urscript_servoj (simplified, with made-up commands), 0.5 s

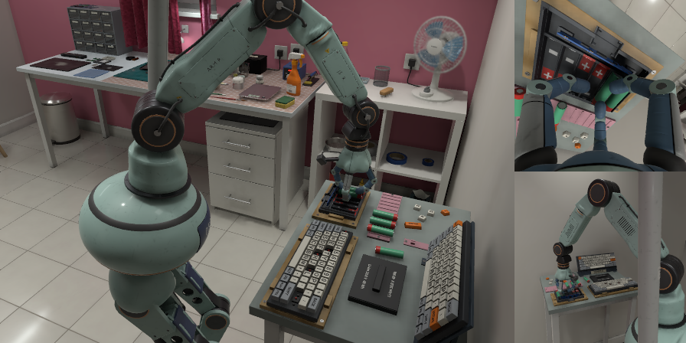R joints -9 33 105 -2 34 -55, 468 81 28, 0 0 -100, 41 91 0, 31, tips 0 -25 133, 21 11 131, -20 11 131. Torso joints 286. Base. Camera 224 -928 675, -1 87 -50, 100 2 0
servoj([-0.1638, 0.5806, 1.8379, -0.0322, 0.5990, -0.9563])
rq_move(199)
set_thumb([0.000, -0.025, 0.133])
set_index([0.021, 0.011, 0.131])
set_middle([-0.020, 0.011, 0.131])
set_torso([0.286])
set_base([0.000, 0.000, 0.0000])

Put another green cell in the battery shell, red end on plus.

servoj([-0.0692, 0.5509, 1.8318, 0.0426, 0.6172, -1.1123])
rq_move(192)
set_index([0.022, 0.014, 0.134])
set_middle([-0.022, 0.012, 0.134])
